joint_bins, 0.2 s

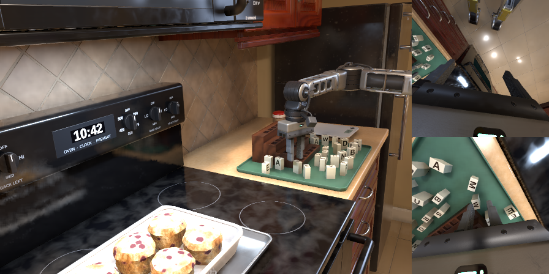R joints 96 59 -97 86 -87 89 -79, 486 -351 65, 0 0 -100, 96 28 0, 29. L joints 127 14 -83 103 -51 96 -86, 279 -12 276, 0 0 -100, 0 100 0, 110. Torso joints 423. Camera 1006 612 470, -22 -93 -29, -97 25 -6

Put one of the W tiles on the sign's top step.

128 133 129 137 129 129 133 66 128 128 128 128 128 128 128 255 128
